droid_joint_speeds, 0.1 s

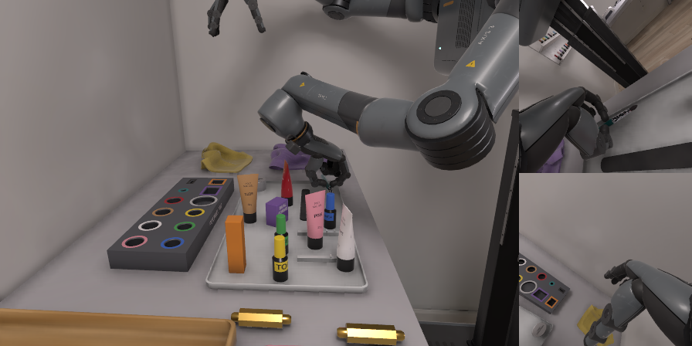R joints 81 53 -48 91 -116 91 -130, 603 -69 1176, 0 0 -100, 100 0 0, 96, tips 17 -13 122, 29 106 123, 6 107 125, -18 107 121. L joints 31 32 -46 103 88 -98 -103, 387 32 811, -1 -21 -98, 95 32 -8, 0, tips 17 -37 107, 25 -58 109, 6 -44 66, -13 -41 59. Torso joints 673. Camera 428 842 1108, 14 -94 -31, -99 -13 -4

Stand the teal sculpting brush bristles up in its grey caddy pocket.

[0.00, 0.00, 0.00, 0.00, 0.00, 0.00, 0.00, 0.00, 0.000, 0.000, 0.000, 0.000, 0.000, 0.000, 0.000, 0.000, 0.000, 0.000, 0.000, 0.000, 0.00, 0.01, 0.01, 0.02, 0.01, -0.01, 0.02, 1.00, 0.000, 0.000, 0.000, 0.000, 0.000, 0.000, 0.000, 0.000, 0.000, 0.000, 0.000, 0.000, 0.000]
